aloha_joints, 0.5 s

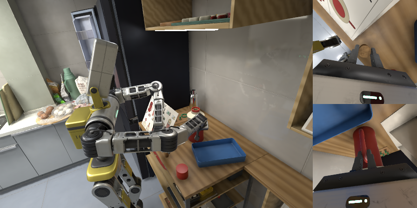R joints 83 5 -100 51 118 -48 -45, 579 89 962, 12 61 -79, -98 20 0, 14. L joints 95 4 -127 105 -101 68 161, 352 43 866, 14 22 -97, 84 -54 0, 34. Torso joints 471. Base. Camera 303 -751 1630, 3 89 -46, 99 -9 -12
[1.661, 0.069, -2.214, 1.834, -1.756, 1.182, 2.817, 0.31, 1.452, 0.083, -1.738, 0.888, 2.054, -0.831, -0.783, 0.12, 0.471, 0.000, 0.000, 0.000]

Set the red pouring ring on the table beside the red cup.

[1.679, 0.071, -2.198, 1.848, -1.740, 1.195, 2.817, 0.47, 1.453, 0.084, -1.738, 0.890, 2.053, -0.830, -0.782, 0.01, 0.471, 0.000, 0.000, 0.000]
